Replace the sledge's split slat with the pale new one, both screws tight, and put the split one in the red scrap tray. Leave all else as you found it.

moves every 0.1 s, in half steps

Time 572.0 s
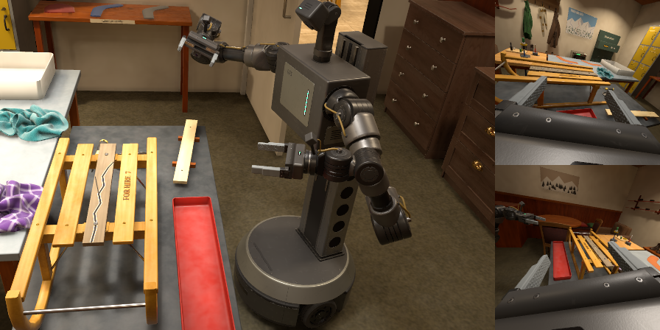C533 R467648644493507401407463504110e465682760 L521668520401507513513499599110e624714516

hold
R500498500 L500498500
R500492500e500492500 L500492500e500492500
R500484500e500484500 L500484500e500484500
R500476500e500476500 L500476500e501476502
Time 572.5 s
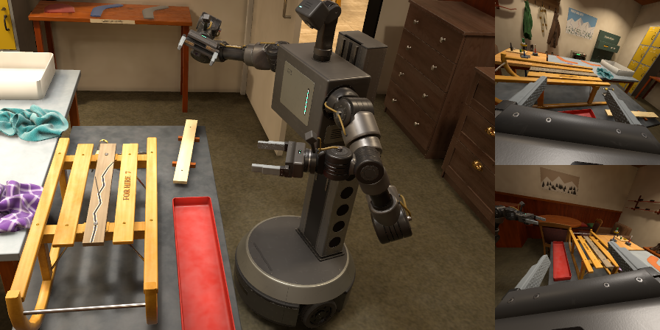C533 R467646644493507400407463504110e465681760 L521667520401507513513499599110e624712516

R501468502e500468500 L501468502e501470502
R501460502e500460500 L500460500e500460500
R502454499e500454500 L500454500e499456498
R502448499e497450497 L500448500e500448496
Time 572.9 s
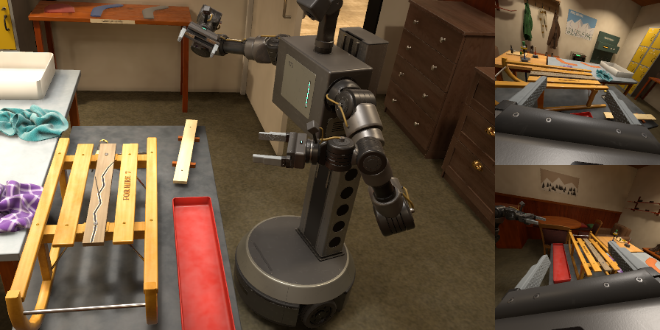C533 R467638644493507400407463504110e465673760 L521659520401507513513499599110e624704516

R500446500e497448497 L500446500e500446496
R500450500e499452498 L500450500e501450497
R500452500e500452500 L500452500e499452498
R500458500e501458502 L501458502e500458500
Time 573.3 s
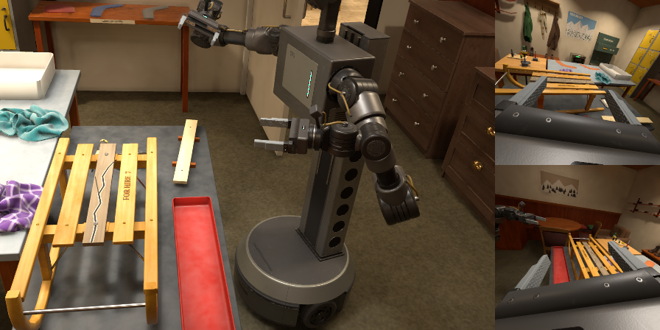C533 R467627644493507400407463504110e464662759 L521648520401507513513499599110e625693515

R500458500e500460500 L501458502e500460500
R500460500e500460500 L500460500e501460502
R500456500e500458500 L500456500e500458500
R500460500e501458502 L500458500e500460500
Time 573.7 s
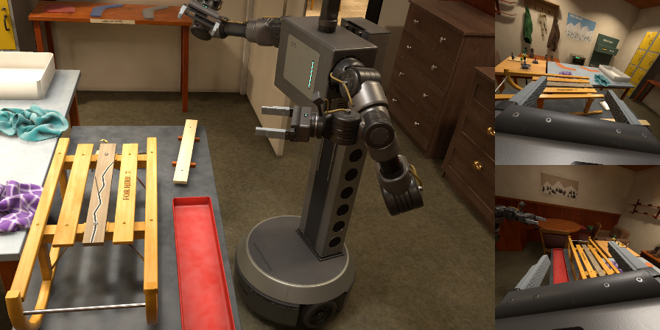C533 R467619644493507400407463504110e464654759 L521639520401507513513499599110e625685515

R500458500e500458500 L500458500e500460500
R501460502e501460502 L500460500e501462502
R501456502e500458500 L500456500e500458500
R500456500e500458500 L500456500e500456500
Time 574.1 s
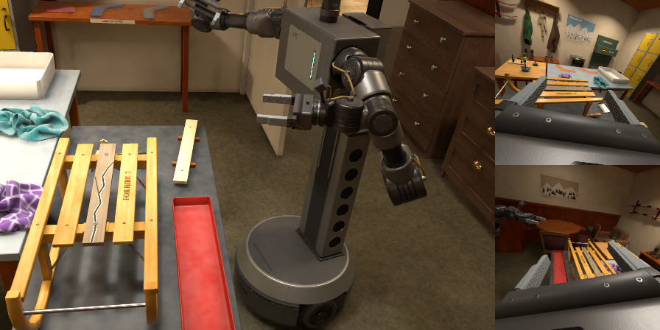C533 R467610644493507401407463504110e464645759 L521630520401507513513499599110e624676515

R500454500e499454498 L500454500e500454500
R500456500e500456500 L500458500e501458502
R500456500e500456500 L500456500e500456500
R500458500e500458500 L502458499e500458500
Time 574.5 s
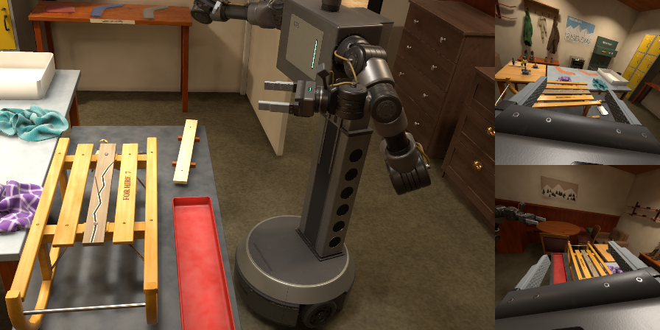C533 R467601644493507400407463504110e464636759 L521621520401507513513499599110e624667515

R500458500e501458502 L500456500e500458500
R500458500e501458502 L501458502e500458500
R500460500e500458500 L501458502e500460500
R501458502e500460500 L500458500e500460500
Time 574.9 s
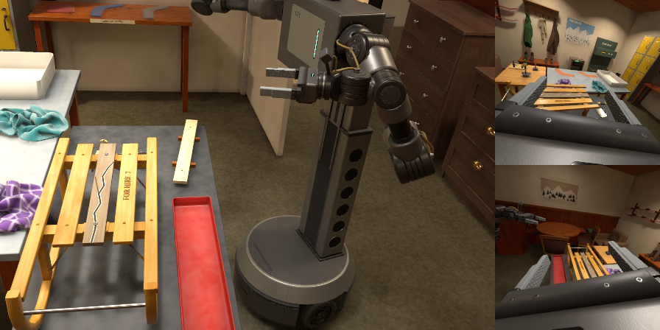C533 R467592644493507400407463504110e464627759 L521612520401507513513499599110e625658515

R501458502e500458500 L500458500e500458500
R500456500e500458500 L500458500e500458500
R500460500e500460500 L500460500e501460502
R500456500e500456500 L500456500e500456500
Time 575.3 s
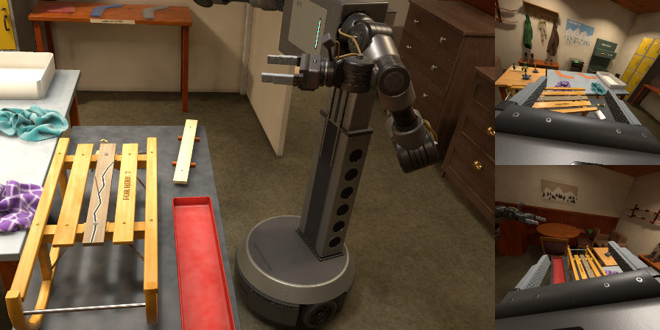C533 R467583644493507400407463504110e464618759 L521604520401507513513499599110e625649515

R500456500e500456500 L500456500e500456500
R500458500e500458500 L500456500e500458500
R500458500e500458500 L500458500e500458500
R500458500e500458500 L500460500e500460500
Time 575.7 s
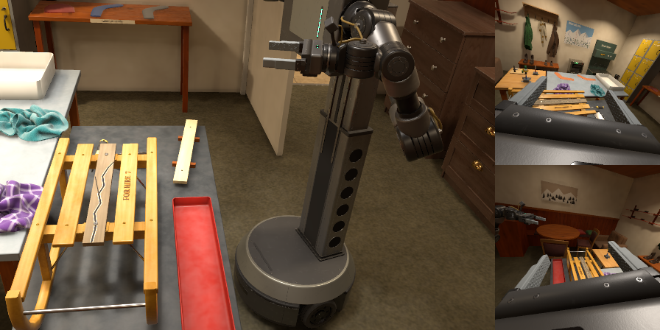C533 R467574644493507400407463504110e464609759 L521595520401507513513499599110e624640515

R500462500e501462502 L500462500e501464502
R500470500e503466503 L500468500e501468506
R501478502e503476503 L501478502e501478506
R501486502e503486501 L501486502e500488504
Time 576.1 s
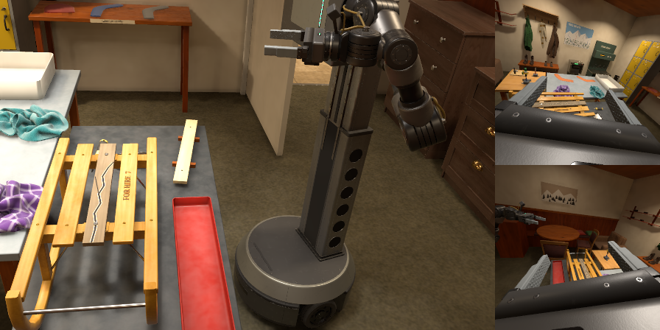C533 R467568644493507401407463504110e465602760 L521588520401507513513499599110e625634516

Re501494502
hold
hold
hold
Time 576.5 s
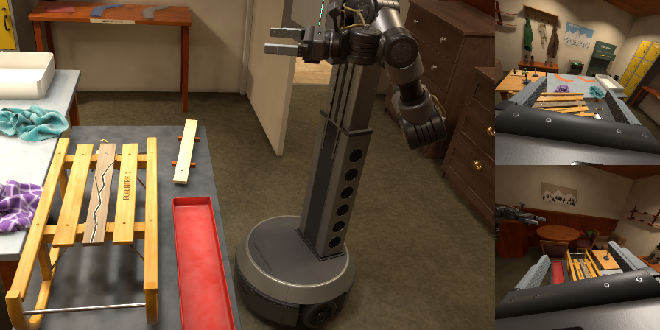C533 R467567644493507400407463504110e465602760 L521588520401507513513499599110e624633516

hold
B500500502
B500500512
B500500529
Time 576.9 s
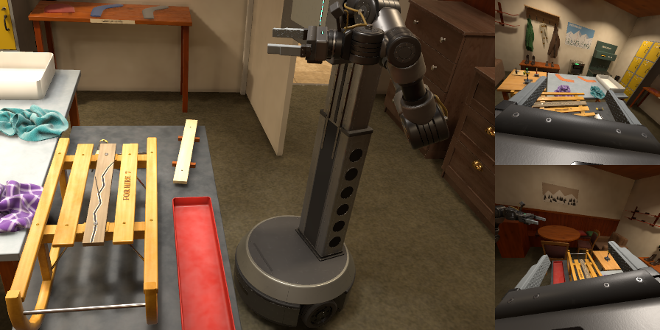C533 R467567642495507400407463502110e464602759 L524588519401507511511499599110e626633516

R502498495 L503500497 B500500547
B500500559
L506502495 B500500563
R503500497 B500500557
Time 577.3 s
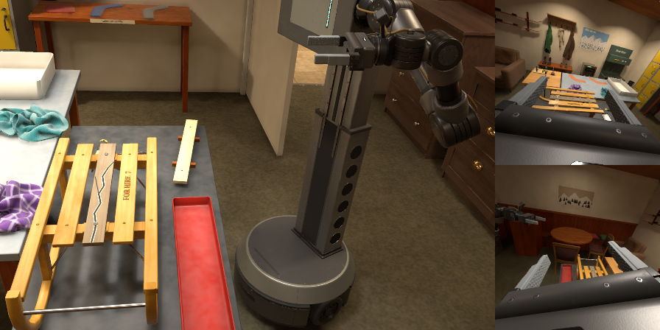C533 R473567620512507401408463487110e450602738 L550588509400507494494499600110e648633524

R501500502 B500500545
B500500527
R494500507 B502500511
R494500507 L493498503 B511500505
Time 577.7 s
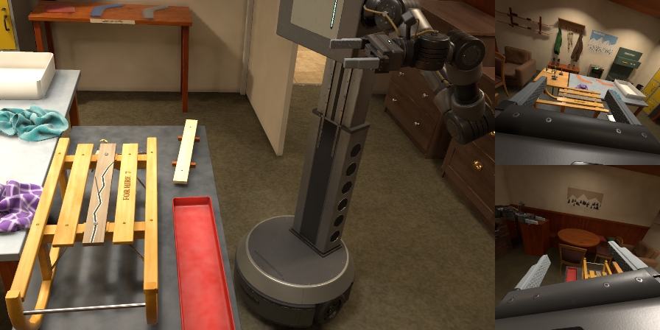C533 R476567613518507402409463480110e443602724 L560588507401507487487499599110e660633530

B524500509
B537500516
B548501521
R492504486 L492506488 B557501525
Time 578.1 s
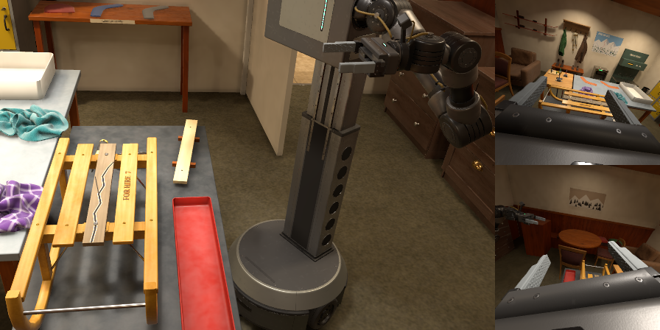C533 R466567597523507403410463476110e431602710 L555587495402507482482499598110e655633523

R496502491 B562502527
B564502528
B564502528
L505498502 B561501526
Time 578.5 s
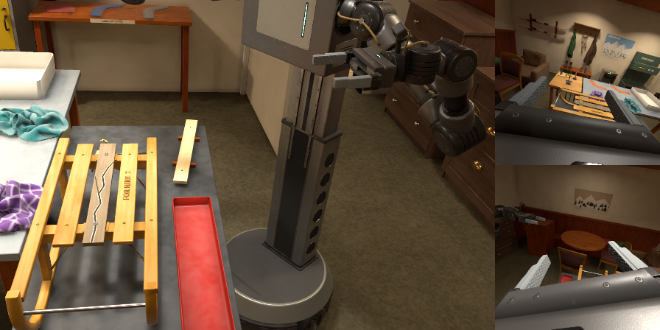C533 R451567568531507405413463468110e407602679 L548588475404507475475499597110e646633512

B555501524
B546501521
B535501516
L506496508 B522500509
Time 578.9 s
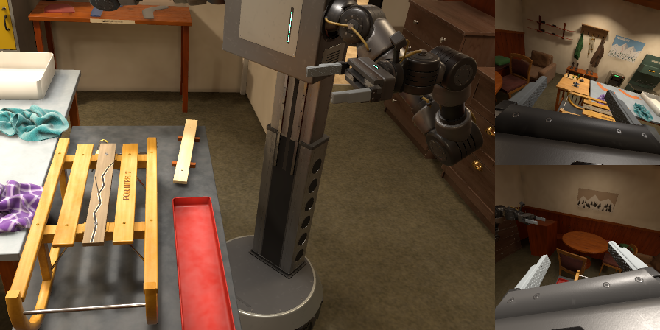C533 R443568548537507407414463463110e392602654 L545588460405507469469499595110e641633503

B509500502
L505494511
R505496511
hold
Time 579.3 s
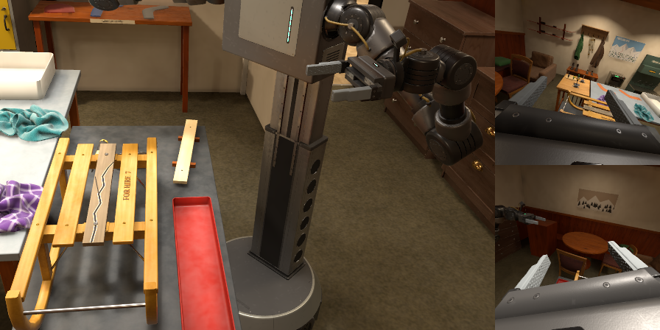C533 R443567549537507407415463464110e390602652 L545587461405507469469500595110e639633501

hold
hold
R499502498
R500506500505500496500
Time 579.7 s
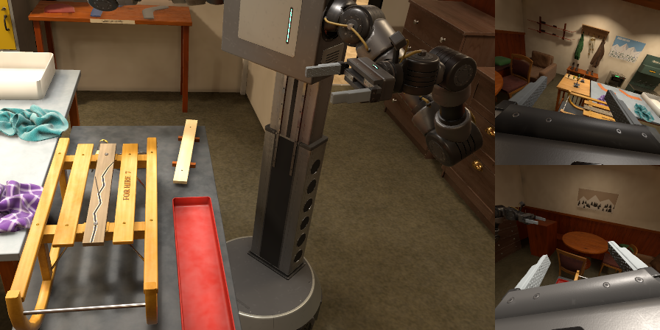C533 R443568548537507407414463463110e390602652 L545588460405507469469499595110e640633501

R498514496510502489500
R494526487516502482500
R488542479522504477500e499492498
R486556473531506471500e498492495
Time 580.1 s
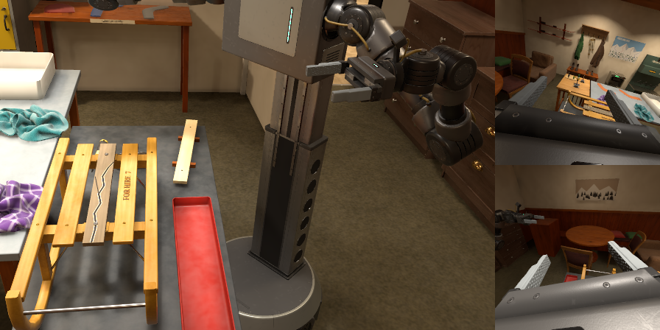C533 R441574545536515408410481462110e390601651 L545588460405507469469499595110e640633501

R482566475538510463500e498490490
R483578477544514456500e498490486
R479590479549518454500e497486488
R476602480553522452500e497486488
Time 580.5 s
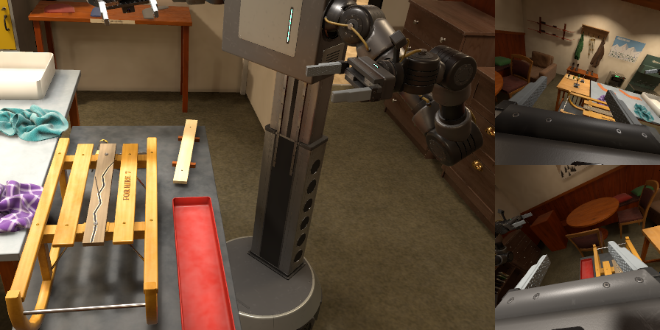C533 R437591540534534412407522472110e390599649 L545588460405507469469499595110e640633501

R471616485558528448500e499486483
R468626492563536445500e498486486
R465632505568542445500e497482484
R460636518569550449500e497480484
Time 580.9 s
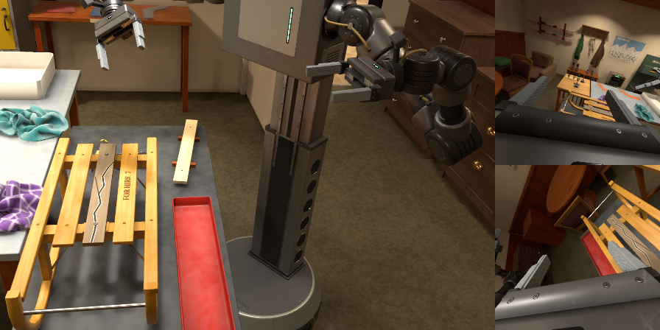C533 R431618539531559425421560515110e389597646 L545588460405507469469499595110e640633501

R455640531570558451500e498482486
R451642546572566455500e498478486
R447640561571572459500e499482487
R441634577572578465500e499484483
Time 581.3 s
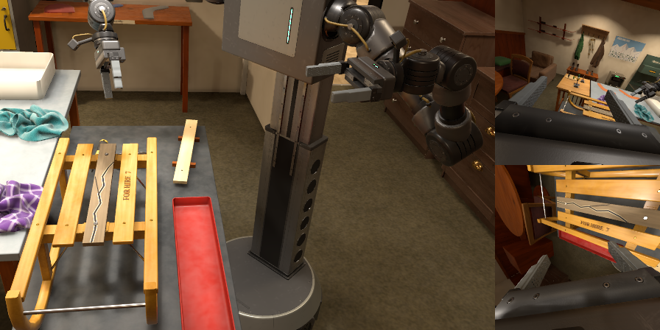C533 R420647549523583450464555575110e389593643 L545588460405507469469499595110e640633501

R437624590571582472500e499482483
R436612601567584483500e500476489
R433600614566588490500e500480491
R430584622562588496500e498480490
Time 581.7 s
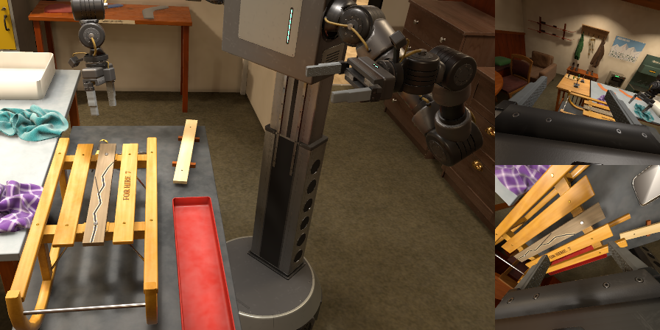C533 R406670571513598483524513596110e389590641 L545588460405507469469499595110e640633501

R431568623556586503500e499480492
R431554625553584511500e500480491
R436540625549580517500e499480492
R441528621544574520500e502482495
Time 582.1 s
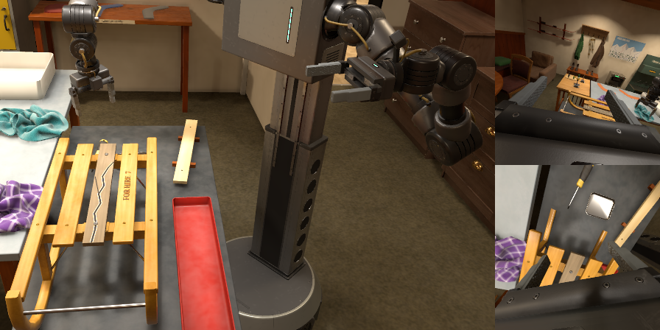C533 R392681597504599515575487565110e389586640 L545588460405507469469499595110e639633501

R447514612539566522500e499482498
R451506601535560524500e500488496
R458500591530552524500e500486496
R464496580525544522500e500490500
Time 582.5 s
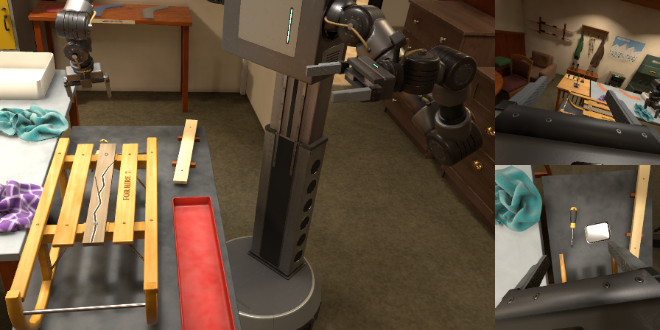C533 R382682617499593537596490526110e389583640 L545588460405507469469499595110e640633501

R472492563520536520500e501494497
R479492551516528517500e500494500
R485492535512520512500e500494496
R492496521508512507500e500496496
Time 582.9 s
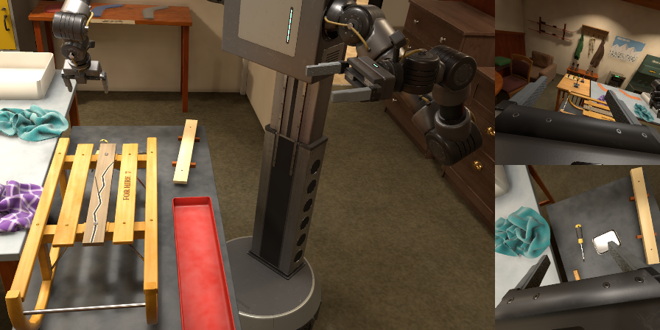C533 R377680627498589546600499507110e389581640 L545588460405507469469499595110e639633501

hold
R499500503
hold
hold
R500512500500500500460
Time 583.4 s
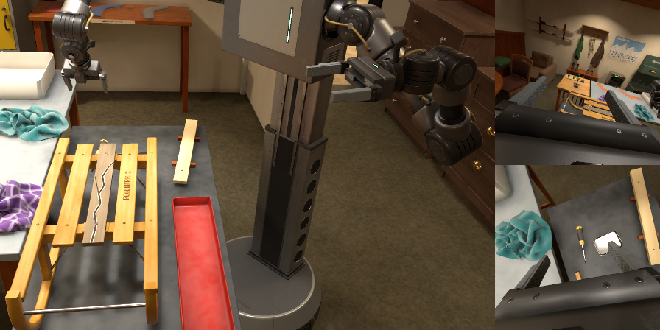C533 R377680627497588547600500506110e389581640 L545588460405507469469499595110e639633501

R500528500
R500554500
R501578497
R500598500
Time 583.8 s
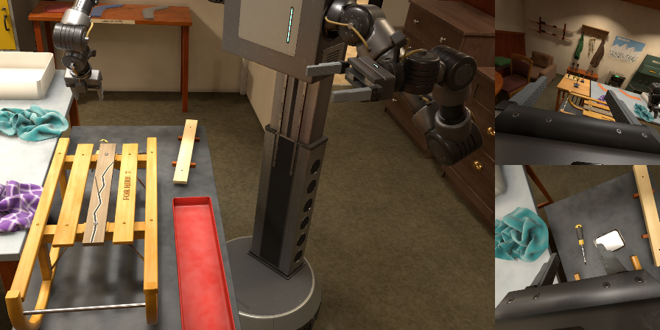C533 R377690627497588547600500506070e389588637 L545588460405507469469499595110e639633501

R500610500
R500614500
R501616497498498501500e519596478
R500604500e522594486
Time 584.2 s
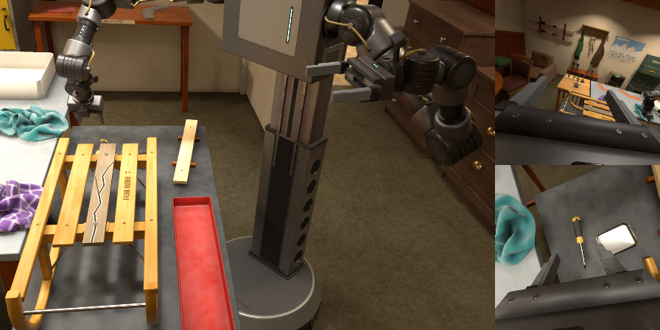C533 R377714627497588547600500506070e392605630 L545588460405507469469499595110e639633501

R501592502e525584487
R500568500e522564486
R500546500e516542491
R500520500e507518497
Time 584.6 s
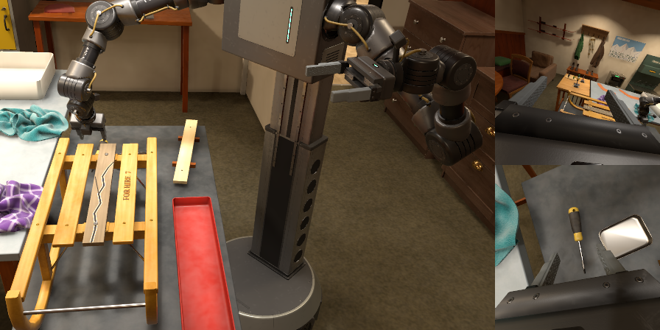C533 R377729627497588547600500506070e396619627 L545588460405507469469499595110e639633501

hold
hold
hold
R500500500
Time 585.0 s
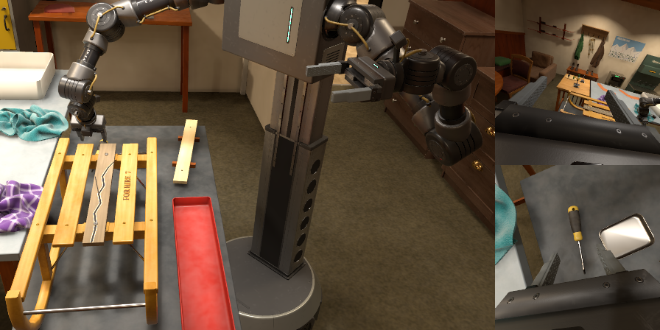C533 R377730627497588547600500506070e397620627 L545588460405507469469499595110e639633501

hold
hold
R500508504500500500490
R500518511
R500532520500502500500
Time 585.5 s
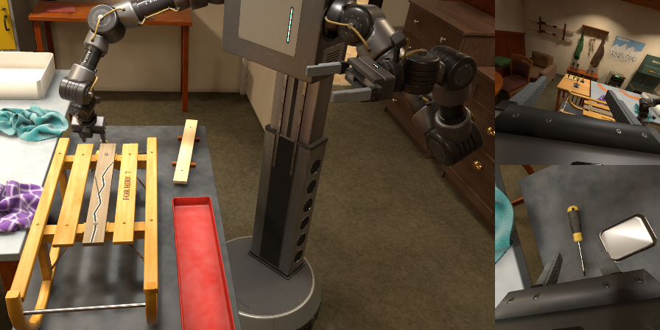C533 R377732629497588547600500506060e397621627 L545588460405507469469499595110e639633501

R499544527500504500500
R500558533
R499562536500502500500
R498560534500502500500
